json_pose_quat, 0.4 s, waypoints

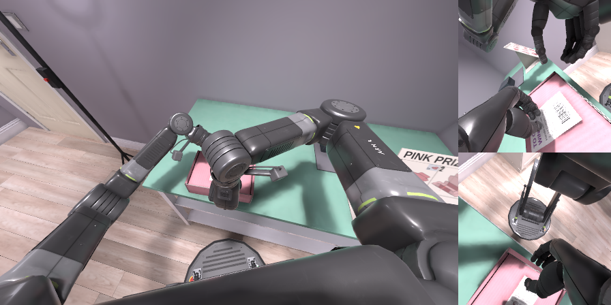R 282 -66 953, 60 -22 -77, -72 28 -64, 34, tips 15 23 125, 21 72 125, 4 71 125, -12 71 122, -28 74 109. L 412 -61 899, 0 -22 -98, 37 91 -21, 8, tips 11 -33 126, 21 -56 125, 4 -55 125, -12 -56 122, -27 -58 109. Base. Head -10 50. Camera 83 -15 1388, 61 -11 -79, -17 -98 0
{"right": {"position": [0.282, -0.066, 0.953], "rotation": [0.197, -0.532, 0.776, -0.277], "gripper": 0.034, "thumb": [0.015, 0.023, 0.125], "index": [0.021, 0.072, 0.125], "middle": [0.004, 0.071, 0.125], "ring": [-0.012, 0.071, 0.122], "little": [-0.028, 0.074, 0.109]}, "left": {"position": [0.412, -0.061, 0.899], "rotation": [0.019, 0.187, 0.976, -0.109], "gripper": 0.008, "thumb": [0.011, -0.033, 0.126], "index": [0.021, -0.056, 0.125], "middle": [0.004, -0.055, 0.125], "ring": [-0.012, -0.056, 0.122], "little": [-0.027, -0.058, 0.109]}, "base": [0.000, 0.000, 0.000], "head": [-0.174, 0.873]}

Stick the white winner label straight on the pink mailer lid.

{"right": {"position": [0.279, -0.069, 0.954], "rotation": [0.194, -0.532, 0.776, -0.279], "thumb": [0.015, 0.022, 0.125], "ring": [-0.012, 0.072, 0.122], "little": [-0.028, 0.075, 0.109]}, "left": {"position": [0.364, -0.041, 0.892], "rotation": [0.013, 0.187, 0.976, -0.110], "gripper": 0.014, "thumb": [0.019, -0.027, 0.127], "middle": [0.004, -0.056, 0.125], "little": [-0.028, -0.057, 0.109]}}
